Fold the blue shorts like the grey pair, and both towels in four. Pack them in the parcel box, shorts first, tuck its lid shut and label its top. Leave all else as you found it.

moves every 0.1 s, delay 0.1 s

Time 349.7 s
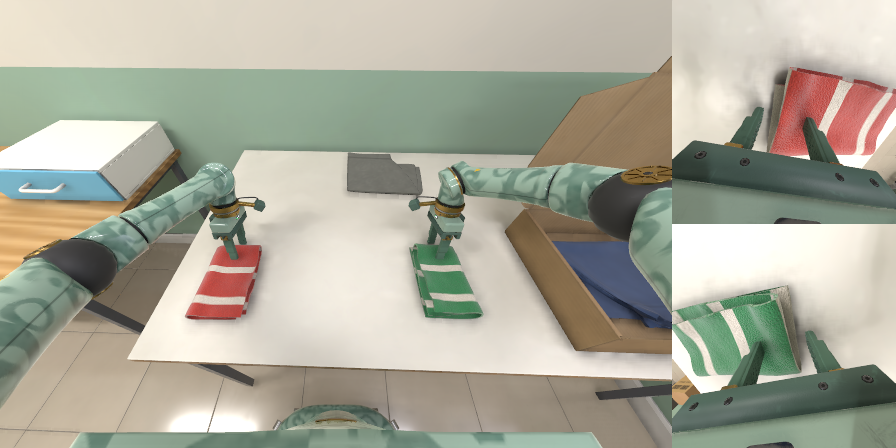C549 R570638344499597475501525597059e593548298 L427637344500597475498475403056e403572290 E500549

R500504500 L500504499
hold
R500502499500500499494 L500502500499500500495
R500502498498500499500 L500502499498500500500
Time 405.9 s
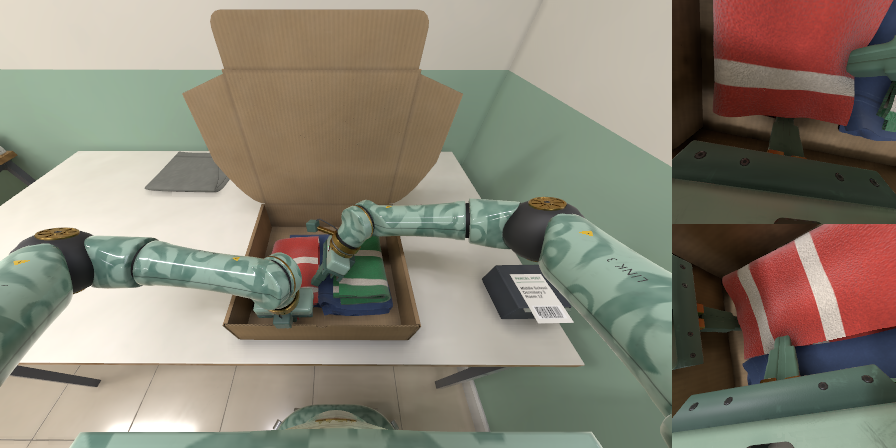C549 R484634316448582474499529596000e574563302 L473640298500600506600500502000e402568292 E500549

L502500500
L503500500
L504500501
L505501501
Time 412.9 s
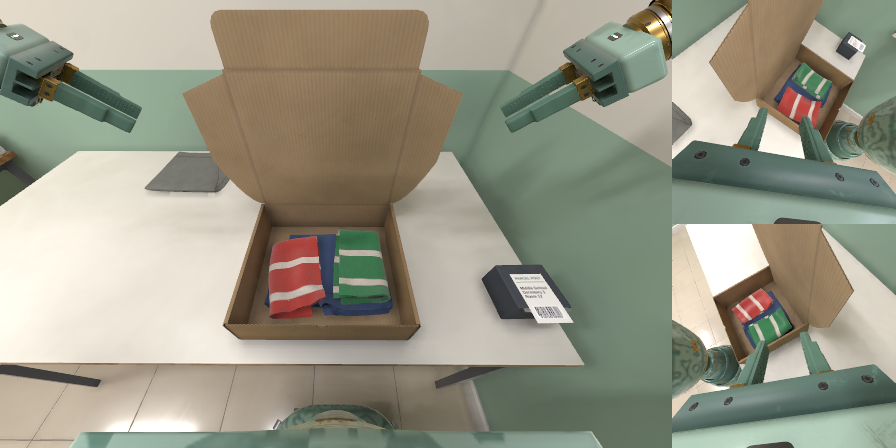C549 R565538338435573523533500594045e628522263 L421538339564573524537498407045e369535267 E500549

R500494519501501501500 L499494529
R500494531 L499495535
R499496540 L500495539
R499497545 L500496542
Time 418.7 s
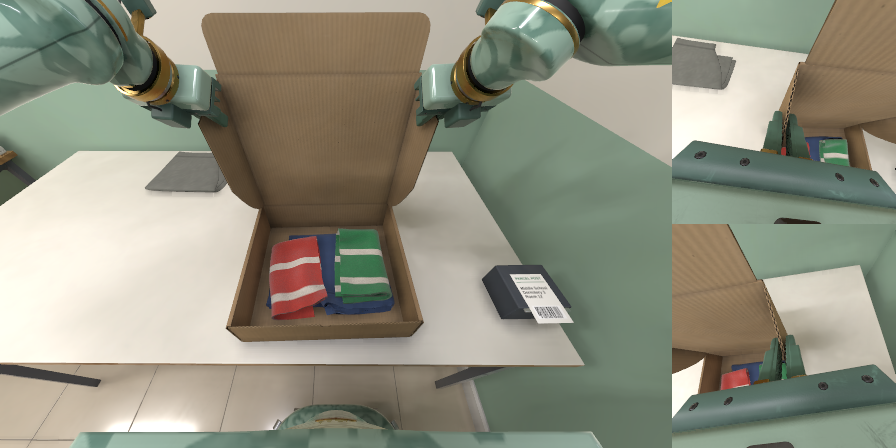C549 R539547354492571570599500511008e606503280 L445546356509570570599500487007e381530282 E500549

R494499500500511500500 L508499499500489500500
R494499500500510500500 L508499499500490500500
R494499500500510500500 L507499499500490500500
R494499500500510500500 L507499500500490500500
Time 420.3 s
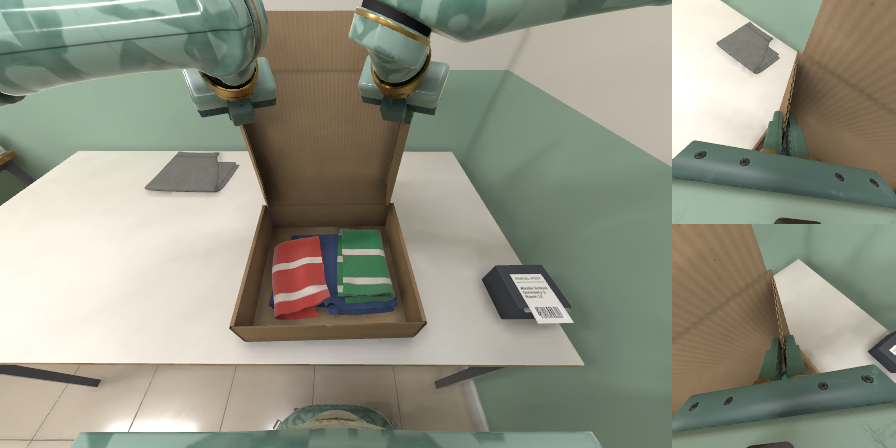C549 R530546356532571563589500455008e577493290 L454546357469570564590500543007e404514295 E500549

hold
R504500500500494500507 L499499499500505500508
R508500500500488500515 L497499498500510500515
R510500499500486500500 L497499497500511500500
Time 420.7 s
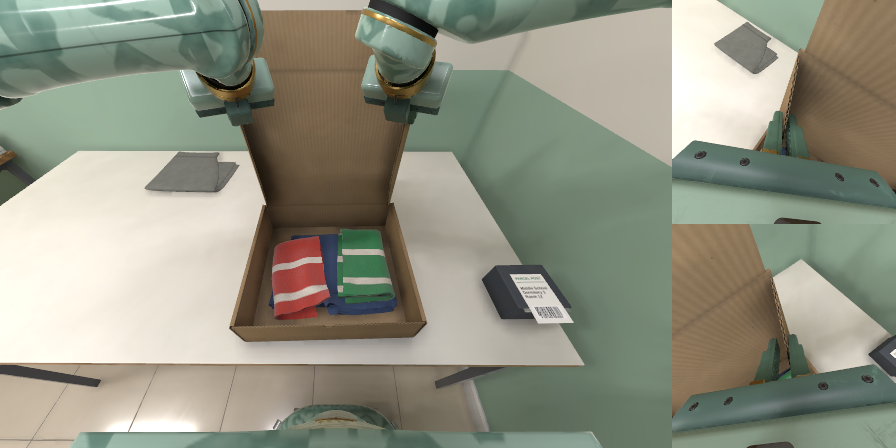C549 R531546356528571565592500460023e579493289 L453546357472570565592500539020e403515295 E500549

R510500500500486500507 L496499496500511500508
R508500500500486500500 L496499495500511500500
R505499498500486500500 L497499494500510500500
R504493493500489500500 L498494489499509500500
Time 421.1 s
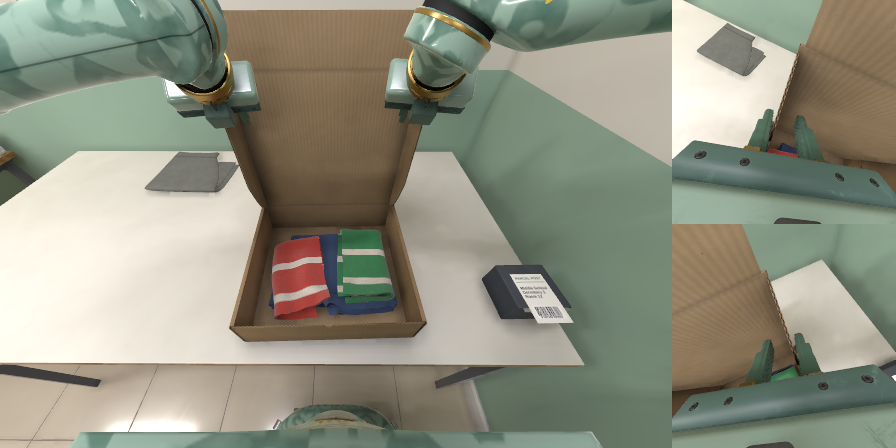C549 R535546356514570570598500480030e591496286 L451546355484570569597500523031e395520292 E500549

R504486487500492500500 L499487484499508500500
R502479480500492500500 L499479479500508500500
R501475475500492500500 L499475476500507500500
R502478477499493500500 L498477478500507500500
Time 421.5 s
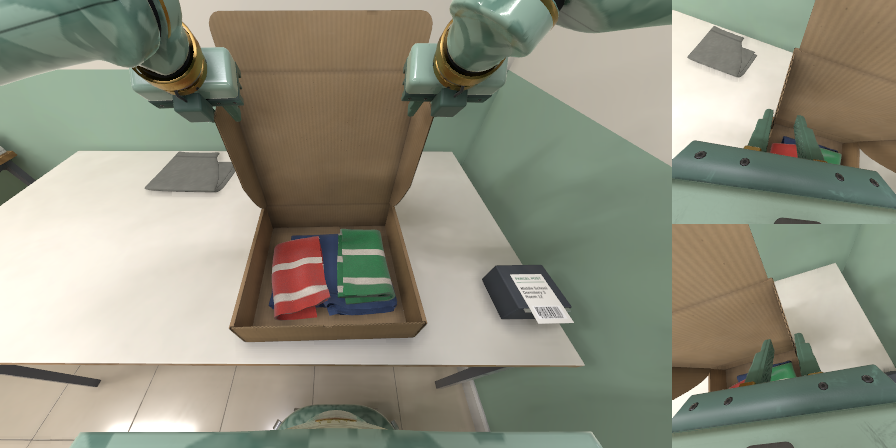C549 R536540349504570571600500494030e599496281 L451540348493570571599500510031e389519287 E500549

R504484482499493500497 L498483483500508500497
R506492489500490500500 L494491490500510500500
R509497494500488500500 L491497494500512500496
R515500496499487500500 L486499495499513500500
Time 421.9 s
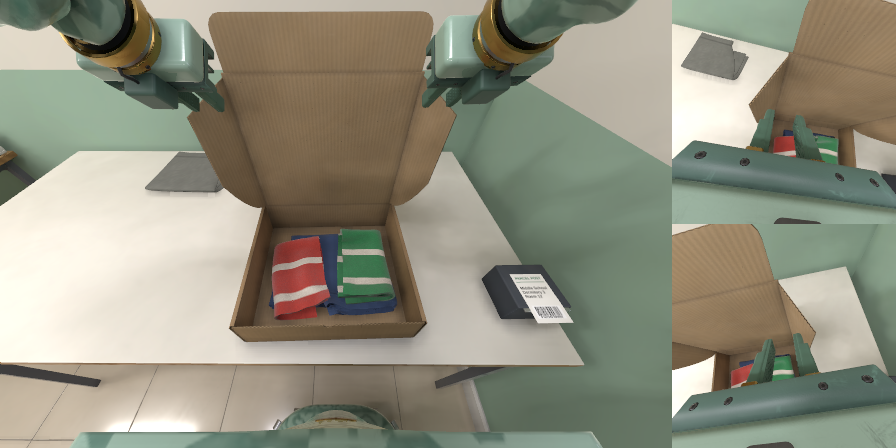C549 R538534343494570571600500508027e606496274 L449534341502570571600500496025e384518282 E500549

R520500496500487500496 L481499495499513500497
R523500496500487500500 L477500495500513499500
R525500496500487500497 L476500495500513499500
R526500497500487500500 L475500496500513500500
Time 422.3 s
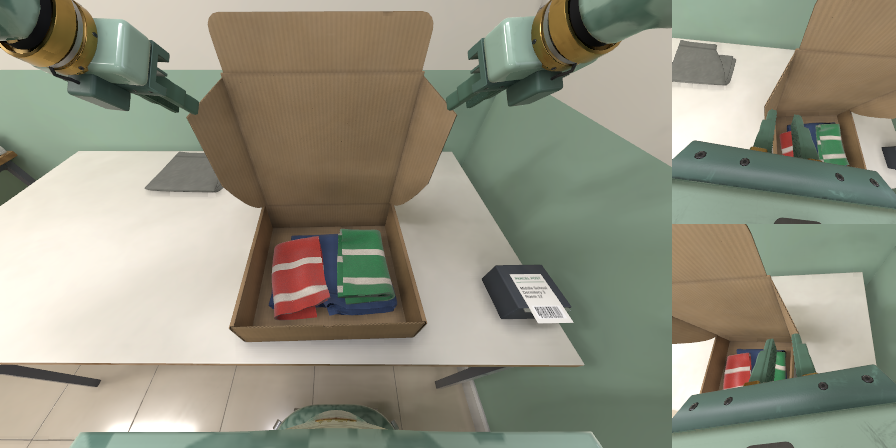C549 R547534341480570568596500528020e618504267 L440534339517570569597500476022e374525273 E500549

R525500498500487500500 L475500497500513500495
R523500498500487500500 L477500497500513500500
R519500498499487500495 L481499497500514500500
R513500498499487500500 L487499497500514500500
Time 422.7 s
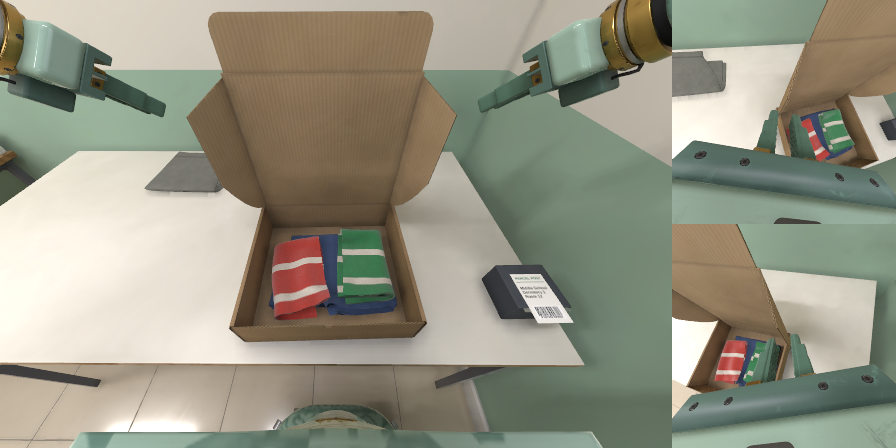C549 R558534340467570563588500547015e627514259 L430534338530570564590500457017e367531262 E500549

R508500498500487499500 L492500498500513500496
R504501499502487499500 L497501499501513501500
R500501500503487498497e501503499 L500500500503512502500
R499501501503488498500 L502501501504512502500
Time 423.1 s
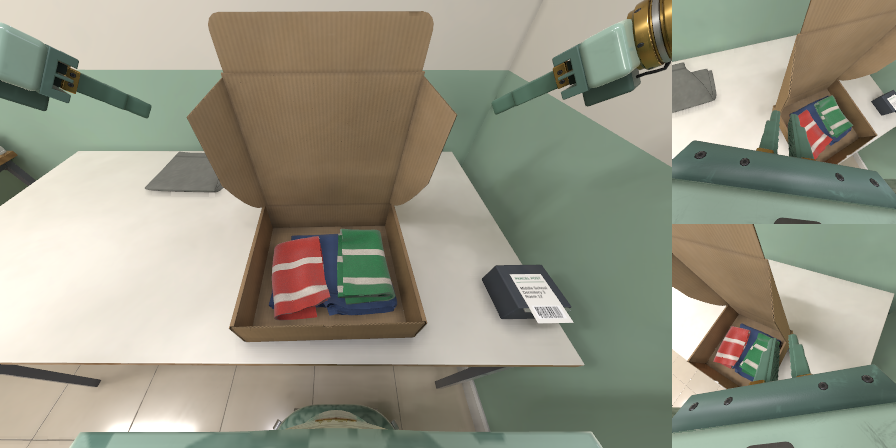C549 R560534340457570557579499562015e629518256 L427534337541570558581501442013e365533258 E500549

R498502502504488498500 L502502502504513501497
R498503503504488499500 L501503504503513501500
R498504504504488499500 L502504504503512502500
R499505506504488498500 L502506505504512502500
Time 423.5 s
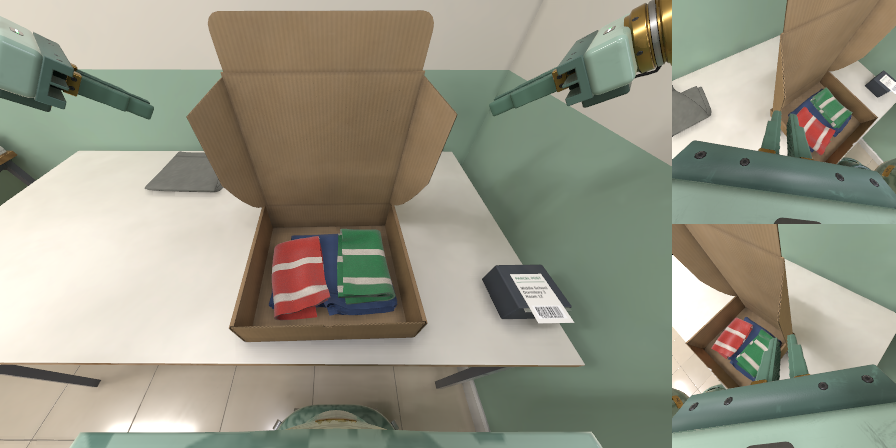C549 R560535341447568551564492576012e630519257 L428535339551568552567507426010e366535258 E500549

R499506506503487498497 L502506506504512502500
R498507507503487498500 L502506507504513501500
R498508508504488498500 L502507508504513501503
R498509508504488498500 L501508509504512502500
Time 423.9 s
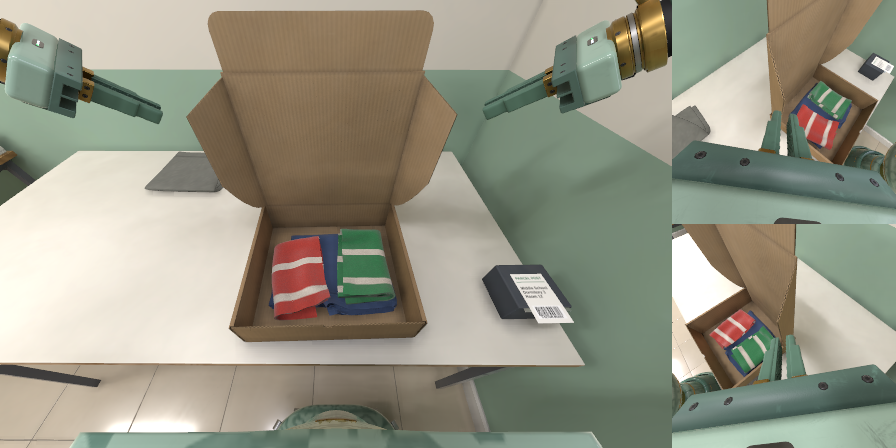C549 R559538344440567544548486587008e629520260 L428538341559567546551514415010e366537261 E500549

R498509509504488498500 L502509509504512502494
R497509510504488499500 L502509510504512502500
R497510511503488499503e493499512 L502510511503512502500
R498511512503488498503 L502510512503512502500
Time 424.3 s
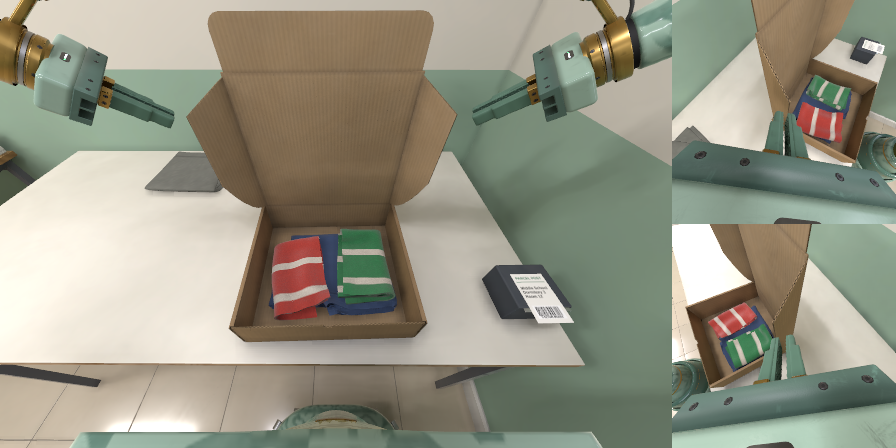C549 R558542348435566537533481593008e627522265 L429541345564566539536519409005e369539266 E500549

R498510513504488498492 L502511513504512501495
R497511513504488498500 L503511513504512501500
R496512513504488498500 L503512514504512502500
R496512514504487498500 L503512515504513502500
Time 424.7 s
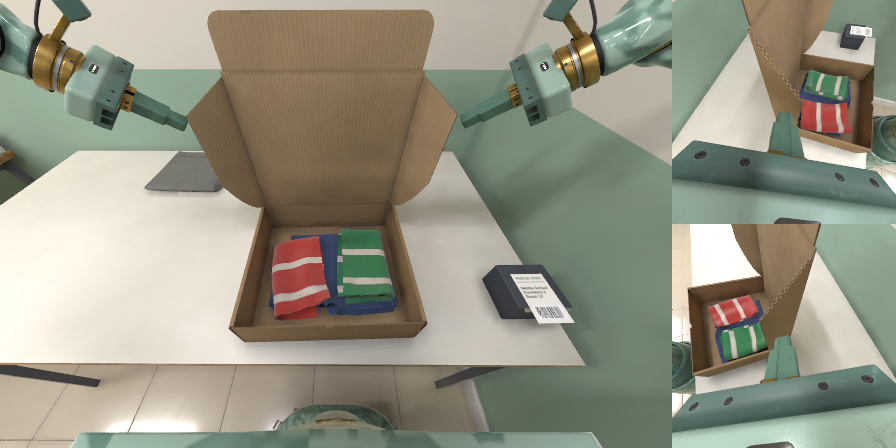C549 R556547354430566527512474596000e622522272 L430547352570566529515526405000e373542273 E500549

R496512513504488498500 L503511514504512502500
R497507508502493499500 L502507508
R499502502
L500499498500500500500
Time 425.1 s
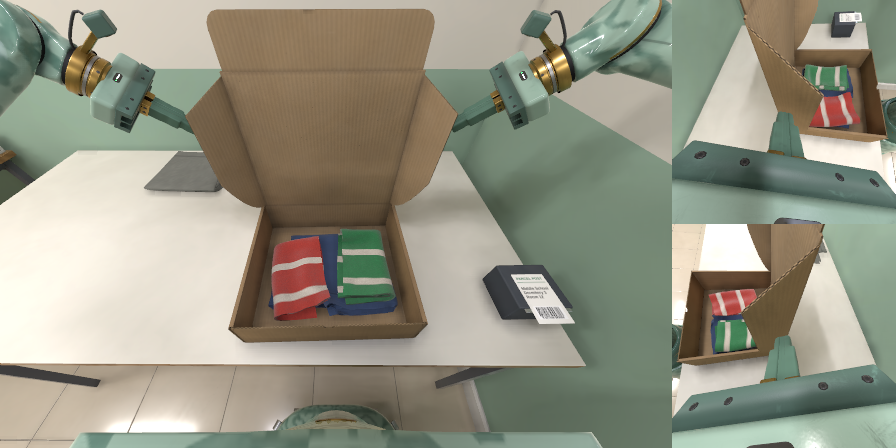C549 R555551359428566519498471596000e617523279 L431551356572566522502530405000e379544279 E500549

hold
hold
hold
hold
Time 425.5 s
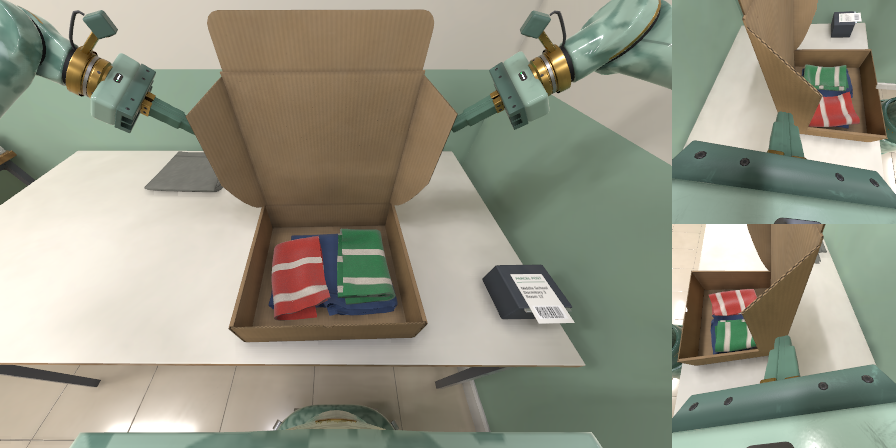C549 R555551359428567519499471596000e617523279 L431551356572566522502530404000e379544280 E500549

R494499498 L506499499
R488500498 L513499499
R486500498 L515500498
R487500497 L513501497
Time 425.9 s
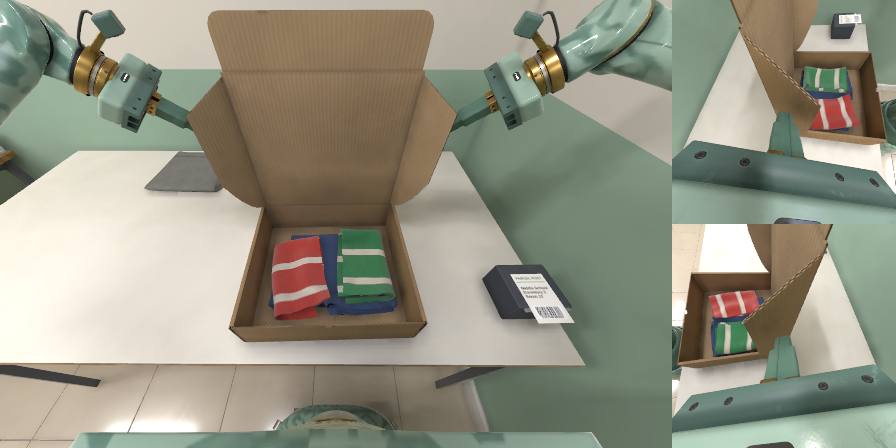C549 R552551358428567519499471596000e616523280 L435551356572566522502530404000e379544280 E500549

R488500496 L511500496
R489500495 L510500496
R492500496 L510500496
R493500495 L509500495e499498499
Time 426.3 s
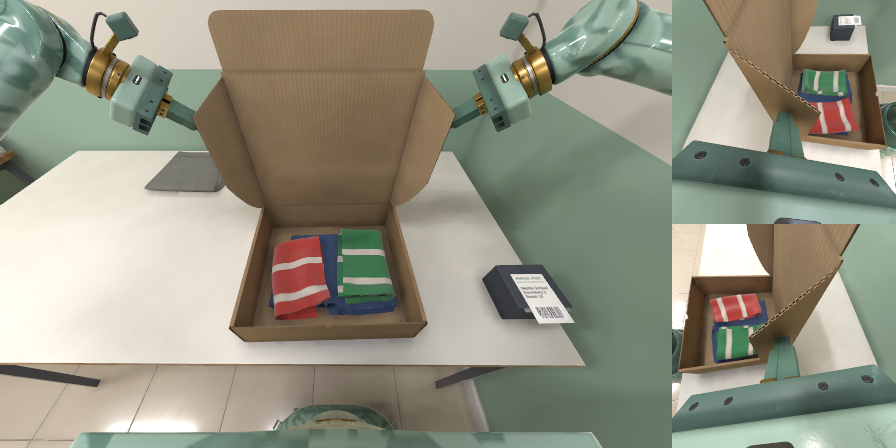C549 R547551357428567519499471596000e616523280 L439551355571566522502530404000e380545281 E500549

R493501494 L507501495e498497498
R494501494 L506501494
R494501493 L506501493
R494500493 L507500493
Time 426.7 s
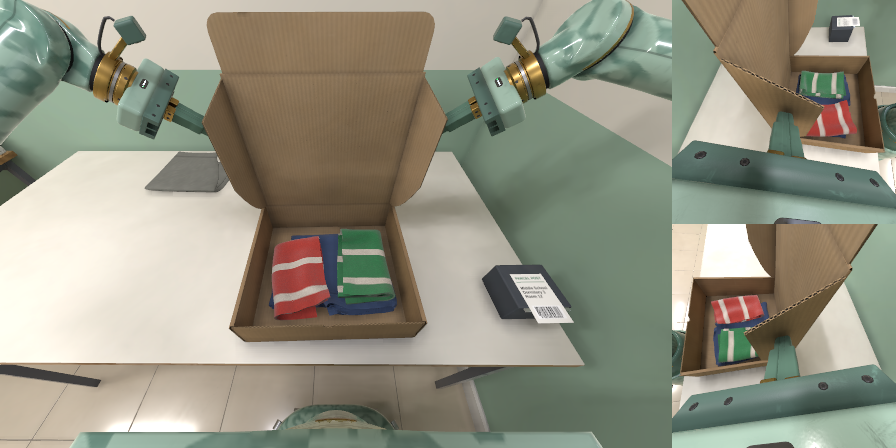C549 R544552355428567519499471596000e616523280 L443552353572566522502530404000e379544280 E500549

R493500492 L508501492
R492501492 L508501492
R491501491 L509501492
R491502491 L509502491
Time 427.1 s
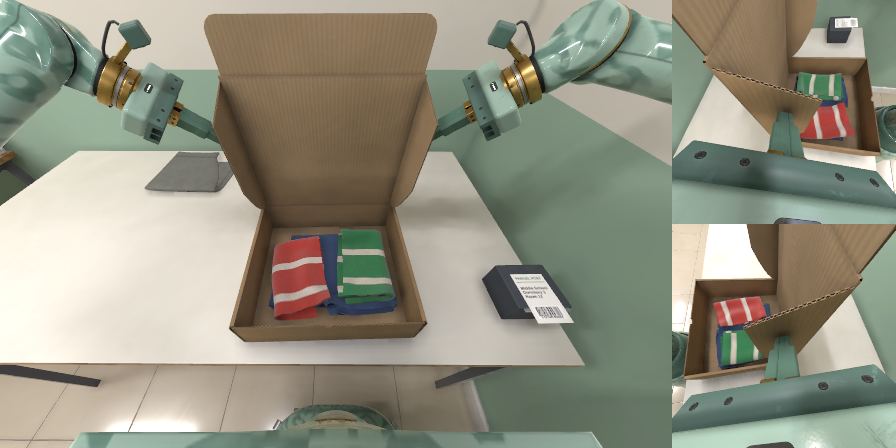C549 R541553352428567520499471596000e617523279 L446552350571566522502530405000e378545279 E500549

R493502490 L507503490
R495503489 L505503490
R497504488 L504504488
R499505487 L502505487
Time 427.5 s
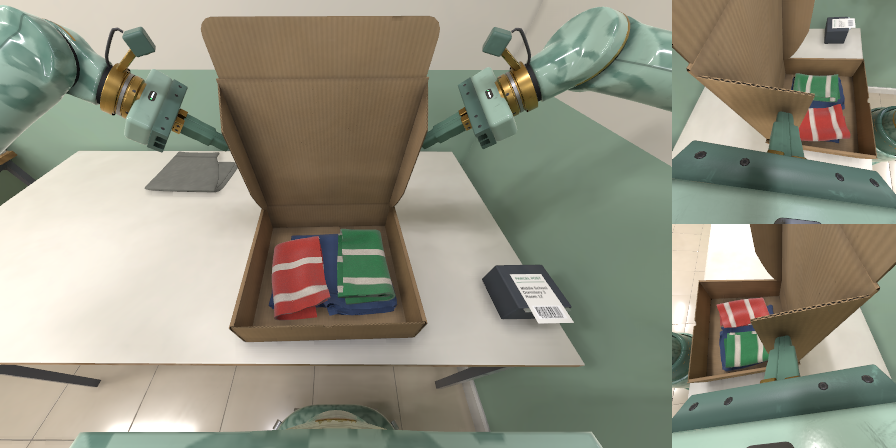C549 R538554347428567520499471596000e619524277 L448554346571566522502530405000e376546277 E500549

R500506486 L501506485
R500507485 L501507485
R500508484 L501508484
R500508484 L501509484
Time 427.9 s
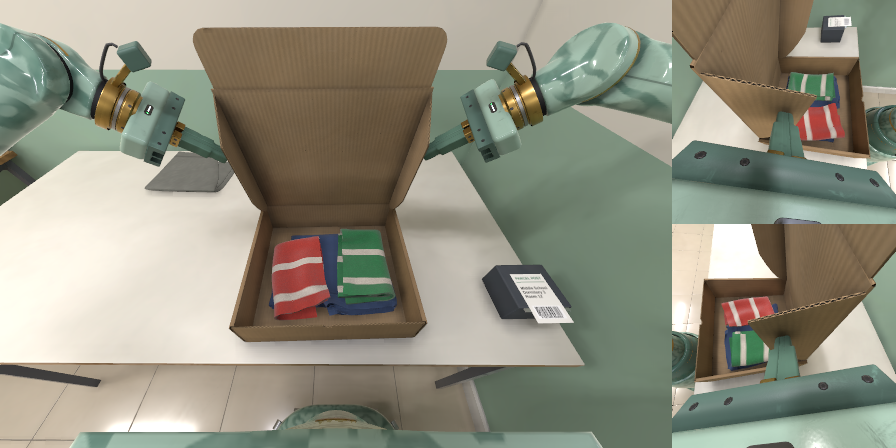C549 R538557341428567520499470596000e622525274 L449557340572566522502530405000e373547272 E500549

R500508485 L501509485
R500508486e506501492 L501509486
R500509486e506501491 L501508487
R500509486e505502492 L501509487
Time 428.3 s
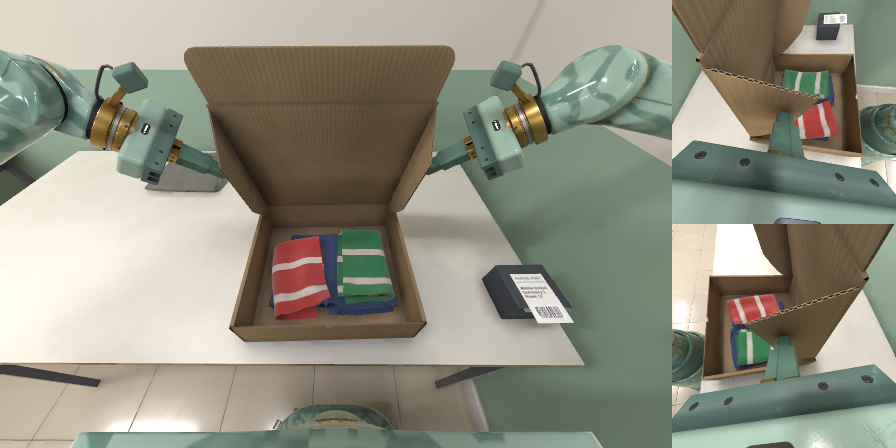C549 R539561335428567520499470596000e625526269 L449560333571566522502530405000e370548267 E500549

R499510487 L501509487
R499510487 L501510487
R500510487 L501510487
R500510487 L501510487
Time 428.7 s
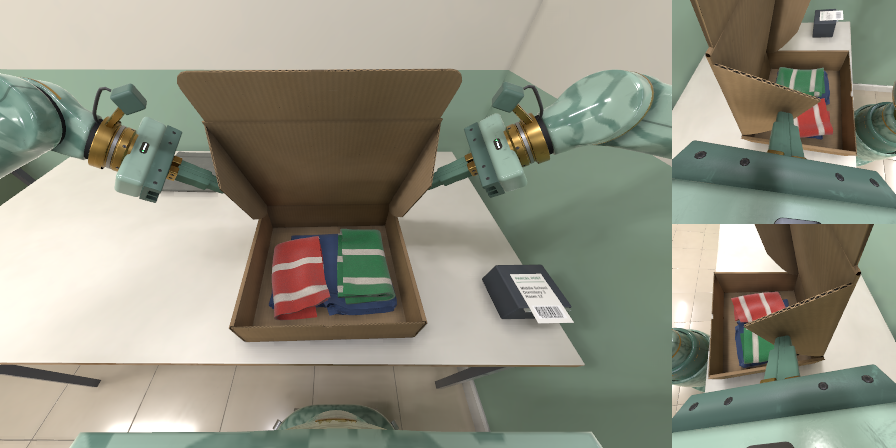C549 R539565329428567520499470596000e627528266 L449564328571566522502530405000e368548262 E500549

R500510488 L501511488
R500511488 L501511488
R499511488 L501511488
R499511490 L501511489
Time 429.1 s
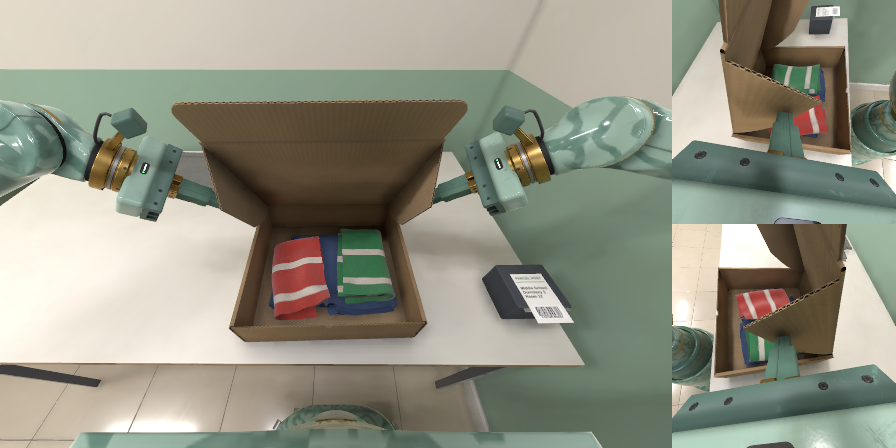C549 R539570324428567520499470596000e629530262 L449569323571566522502530405000e365548257 E500549

R500507493
L500502498
hold
R499500500
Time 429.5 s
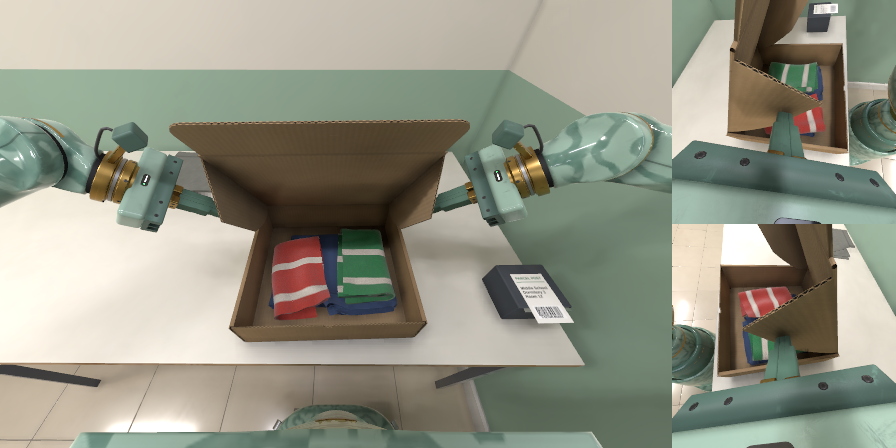C549 R539572322428567520499471596000e630531260 L449571320571566522502530405000e364548254 E500549

R499501499 L501501499
R499505496 L501505495
R500510492 L500510491
R500512490 L500512490
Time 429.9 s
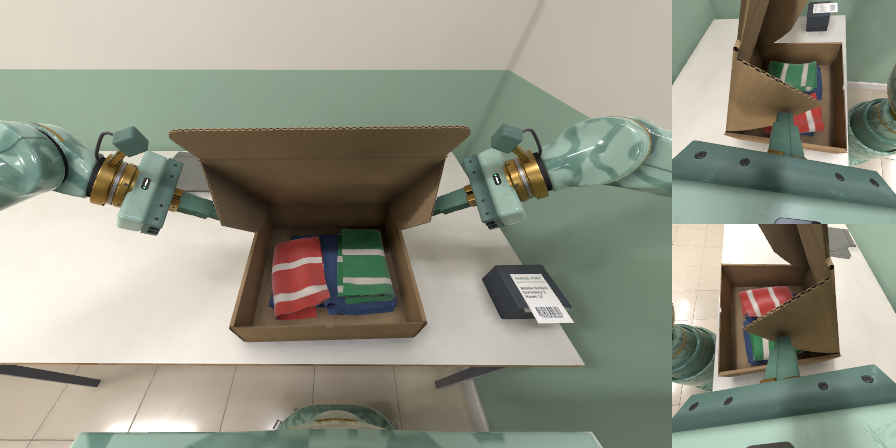C549 R539573321428567520499471596000e630531260 L449573319571567522502530405000e364548253 E500549

R500512489 L500513490
R500512490 L500513490
R499513490 L501513490
R500513491 L501513491
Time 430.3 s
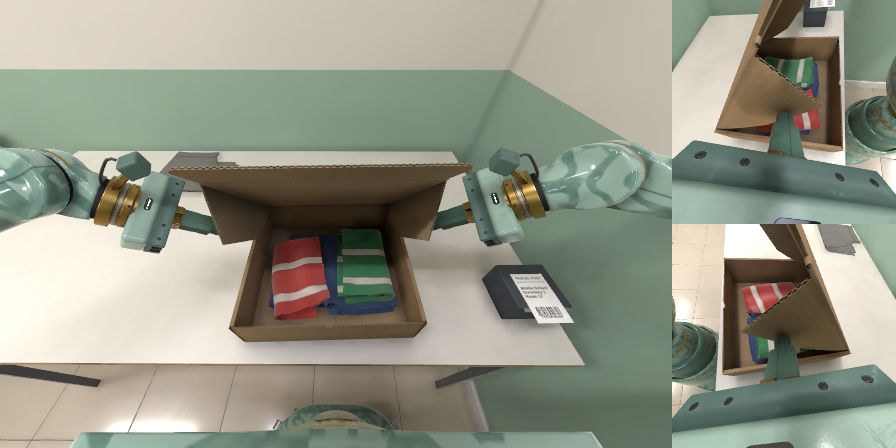C549 R539579316428567520499470596000e632534257 L449579315571567522502530405000e363547249 E500549

R500514491 L501513491
R500514492 L500514492
R500514492 L501514492
R499514492 L501514493
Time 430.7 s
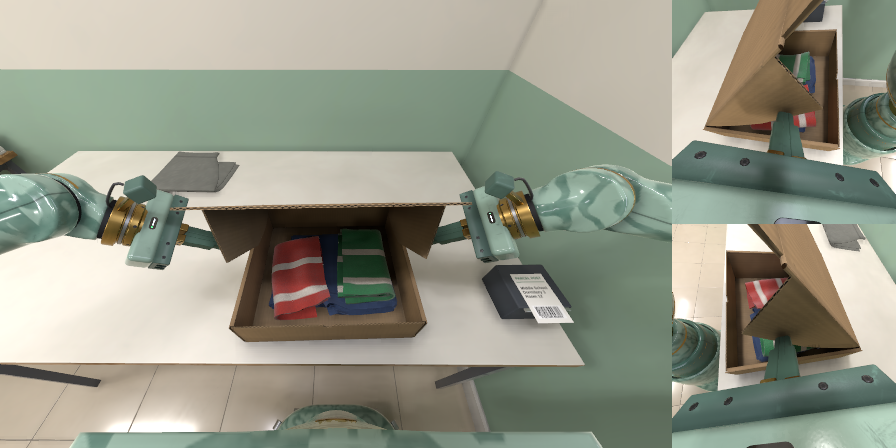C549 R539585313428567520499471596000e633536255 L449585311571567522502530405000e362547246 E500549

R499514493 L500514493
R500513493 L500513493
R500513494 L501513494
R500513494 L501513494
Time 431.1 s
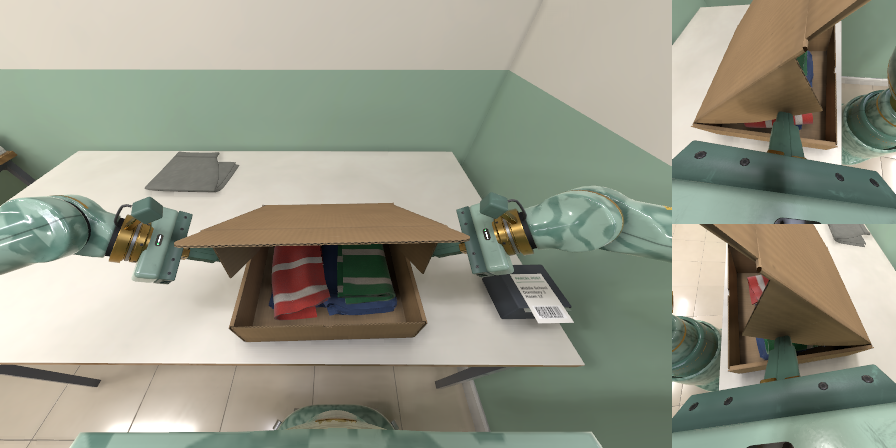C549 R539591310428567520499471596000e633538254 L449591308571567522502530405000e362547243 E500549

R500513494 L501513494
R500513495 L501513495
R500513495e500500501 L500513495
R500513496 L500513496
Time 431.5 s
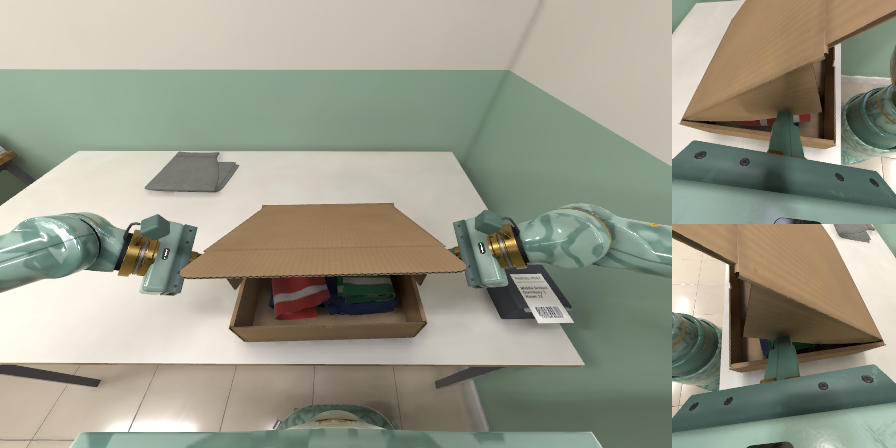C549 R539597308428567520499471596000e633539254 L449597306571567522501530405000e361547242 E500549

R500513496 L501514496
R500514496 L501514496
R500513497 L501514497
R500513497 L500514497
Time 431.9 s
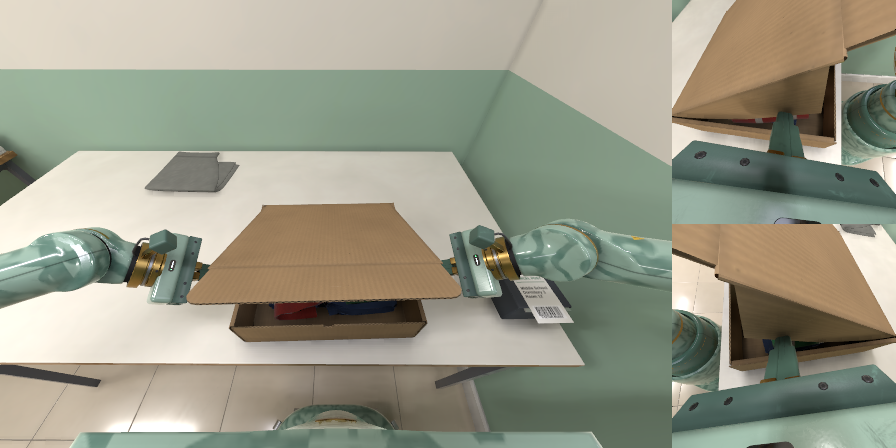C549 R539602306428567520499471596000e633540254 L449602305571567522502530405000e362549242 E500549

R499513497501499500500 L500512497
R500508498 L501508498
L501503499
hold
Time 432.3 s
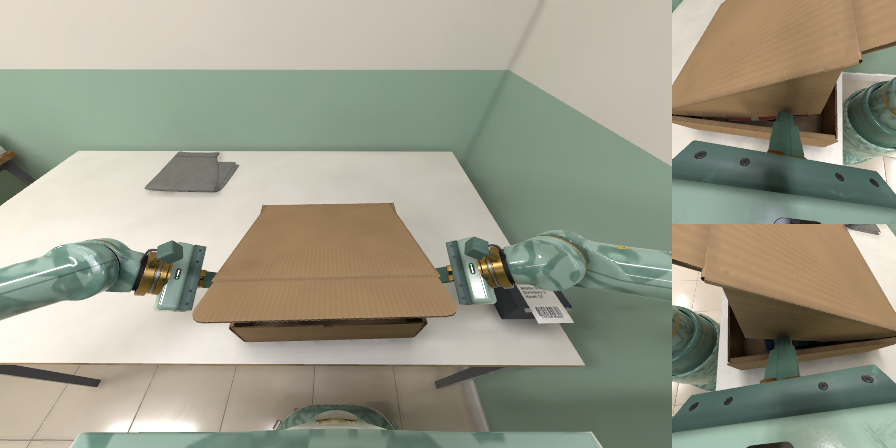C549 R539607305428567520498470595000e633542255 L449607304571567522501530405000e362550242 E500549

hold
L498499500
L496499500
L494499500
L492499500
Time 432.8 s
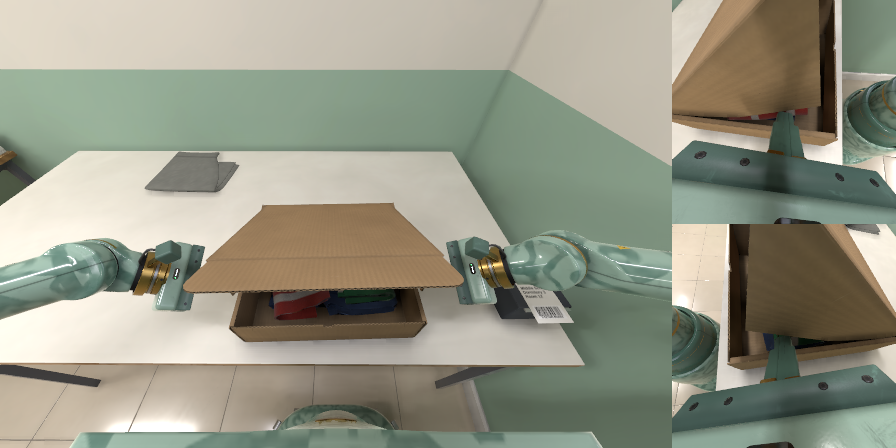C549 R539607305428567520498470595000e633542255 L449607304571567522501530405000e362550242 E500549

L490498500500500499500
L488498499500500499513
L487496499
L485493498500500500524
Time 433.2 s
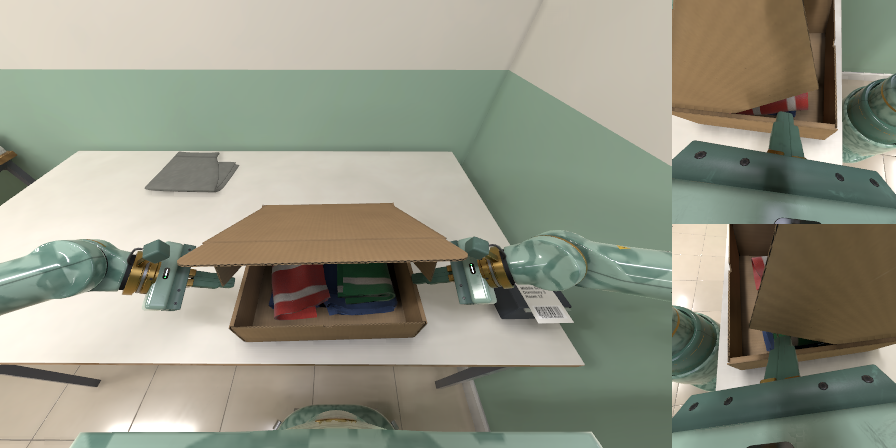C549 R539607305428567520498470595000e633542255 L444606304572566522501530405002e361547239 E500549

L482490497
L481489496
L488493497
L496498499
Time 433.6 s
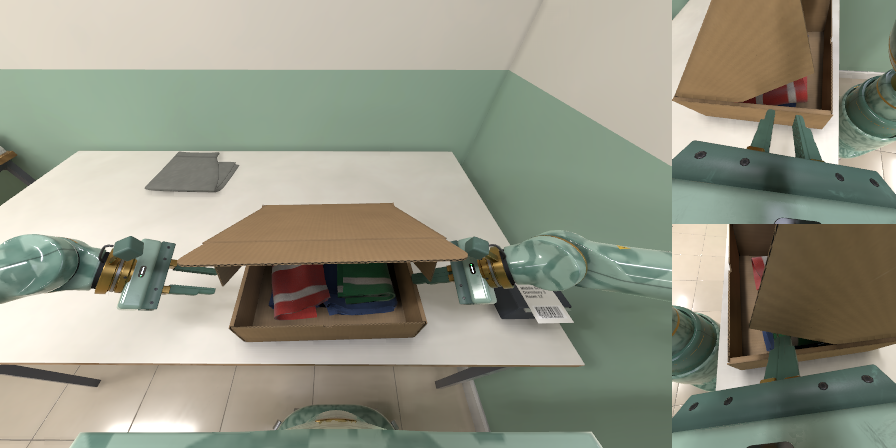C549 R539607305428567520498470595000e633542255 L438603303572566522502530405026e360540235 E500549

hold
hold
hold
hold
L500500501
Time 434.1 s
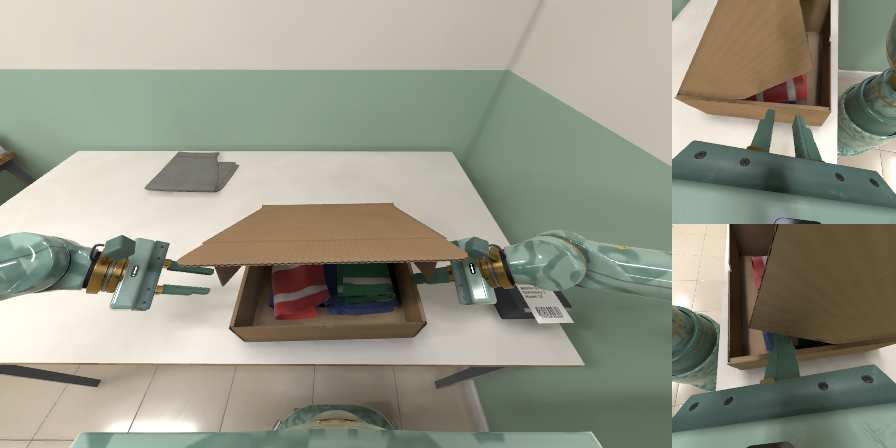C549 R539607305428567520498470595000e633542255 L436602302572566522501530405026e360539234 E500549

L498500503501498501500
L495500508503496502500
L492500513505494503500
L489500519507492503500
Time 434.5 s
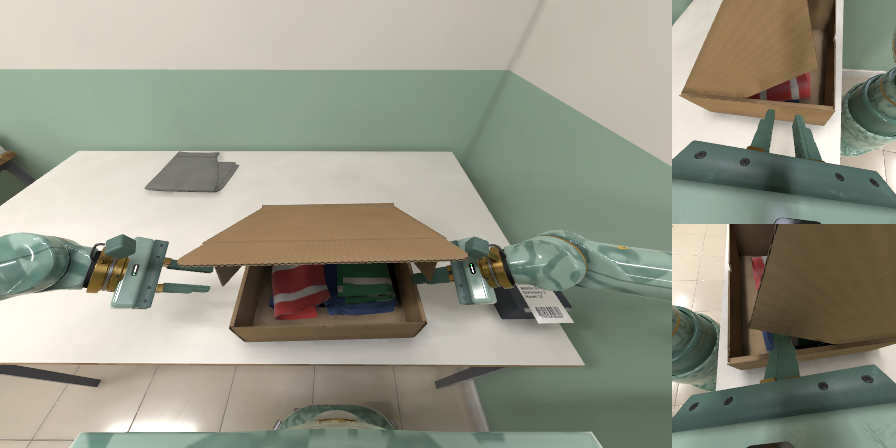C549 R539607305428567520498470595000e633542255 L435602304570567525504532405026e360539234 E500549

L486498524509490503500
L483494529512488504500
L481489532515487503500
L480483533517488502500
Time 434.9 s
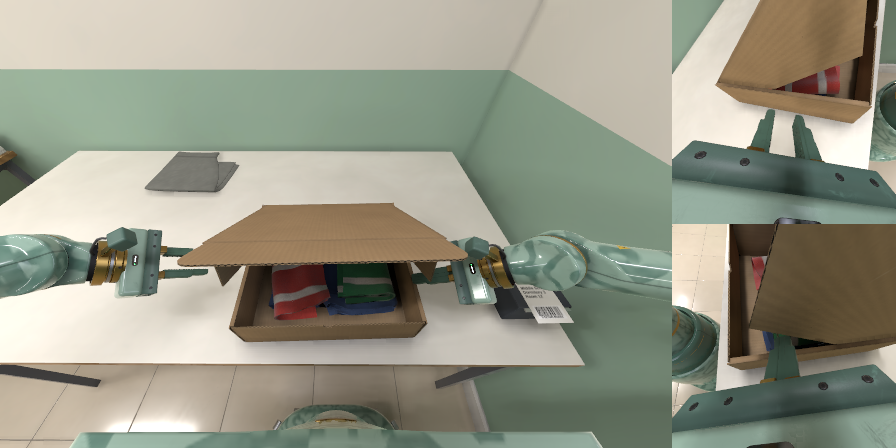C549 R539607305428567520498470595000e633542255 L430602313563566540513542410026e360538234 E500549

L481477533519489500500
L484470531522490498500
L487463527524493496500
L493457520525497494500
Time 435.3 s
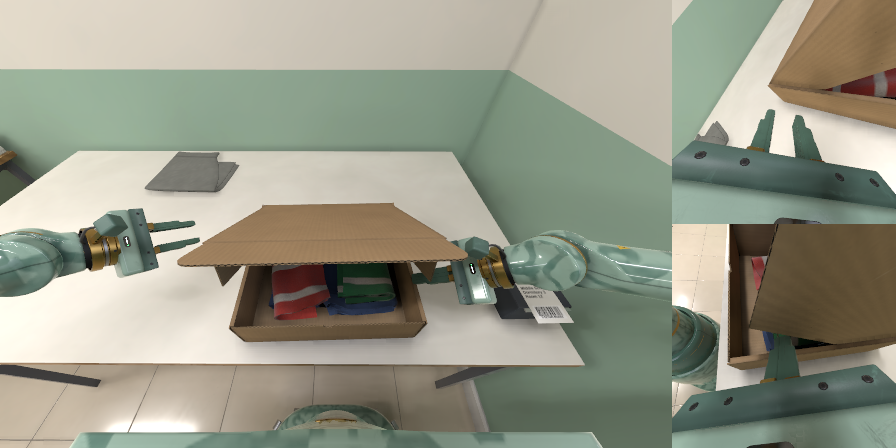C549 R539607305428567520498470595000e633542255 L421592329553549569528567431026e360536233 E500549

L498454512525502493500
L505454503524507492500e499497495
L512456492521512492500e500499495
L516460483519516492500
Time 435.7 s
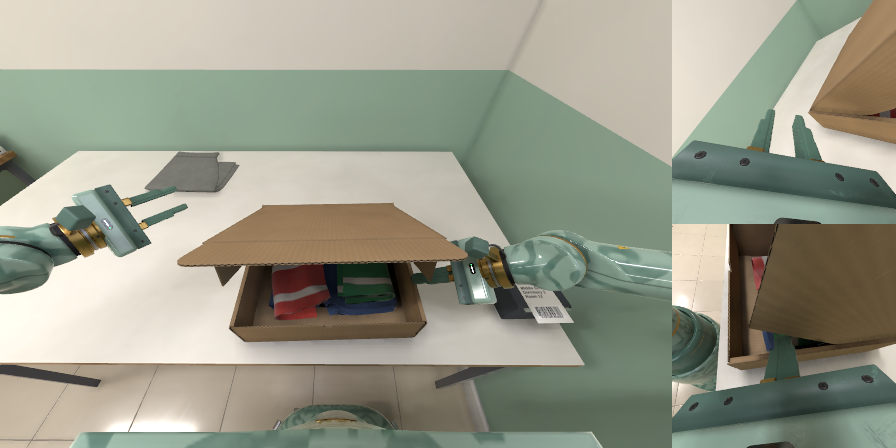C549 R539608305428567520498470595000e633542255 L421573334558516580534584458026e360535231 E500549

L520468474515519492500
L521475467512522494500
L520483461508525496500
L518490458504526498500
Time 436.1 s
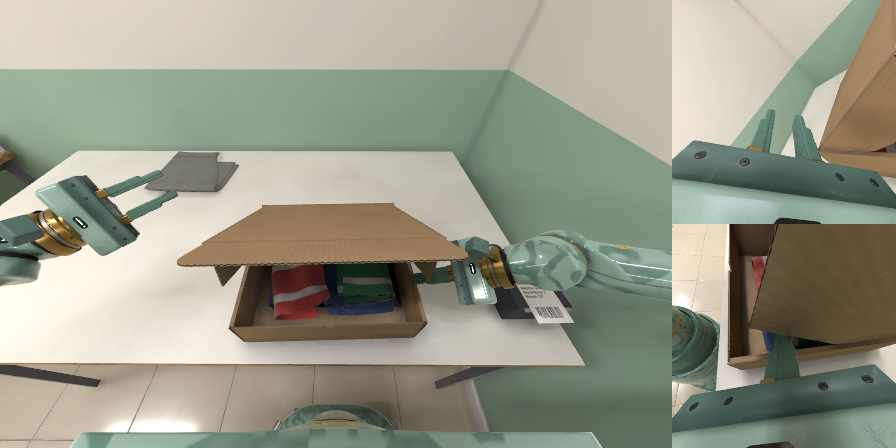C549 R539607305428567520498470595000e633542255 L427559326575495566534588468026e360532229 E500549

L514497458501525499500
L511502460499523501500
L507505462497522503500e500501499
L504506466496520504500e500501499
